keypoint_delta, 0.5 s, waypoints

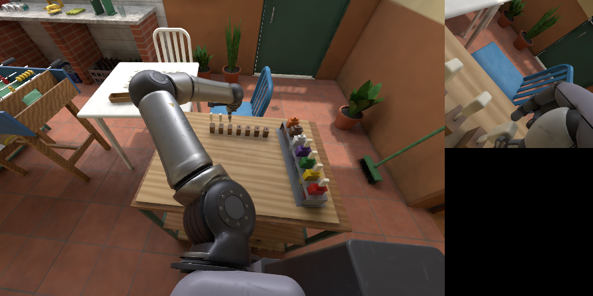R 36 512 593, 0 100 0, 11 0 99, 14, tips 13 21 104, 13 58 105, 6 37 62, -8 34 55. Base. Head -85 52. Camera 1418, 0 79 61, 100 0 0

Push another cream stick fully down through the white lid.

R500507500501500509500500492t500505500i500494500m500500500r500500500
